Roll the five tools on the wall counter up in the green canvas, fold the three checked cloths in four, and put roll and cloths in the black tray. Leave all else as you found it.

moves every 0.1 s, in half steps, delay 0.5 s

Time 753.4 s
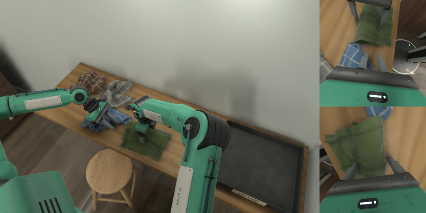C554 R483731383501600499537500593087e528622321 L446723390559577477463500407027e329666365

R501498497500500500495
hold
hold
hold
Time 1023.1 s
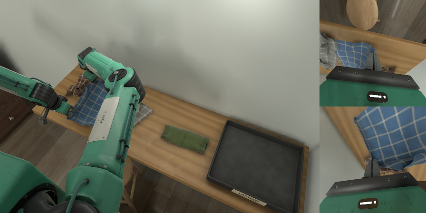C554 R421708450496595531444524421002e473623359 L392716401512596524408502540002e307614392

R521518495 L531492487
R523516492 L535492486
R520510491 L531492485
R516506490 L521492488
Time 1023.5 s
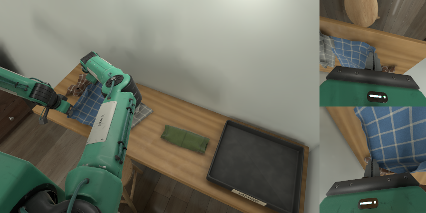C554 R421715454493592538449529419002e470630358 L393717404514595527409502541002e307615392

R509502495 L512494492
hold
hold
hold
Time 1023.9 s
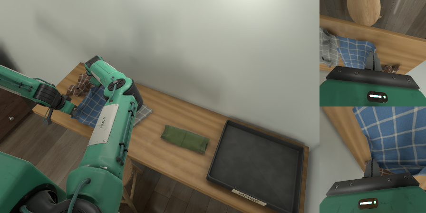C554 R425719453493592538449529419002e473632358 L399716402514595527409502541002e312616394

R503496497
hold
R507500495 L508498493
R509502495 L516502490
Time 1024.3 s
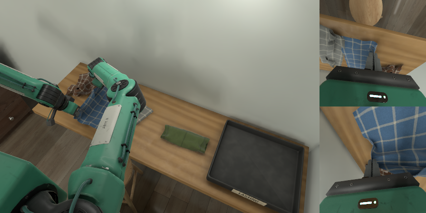C554 R426720453493592538449529419002e473632357 L401715401514595527409502541002e314616395

R513506493 L526506489
R516508492 L533510486
R519510493 L537512485
R519508493 L535514484
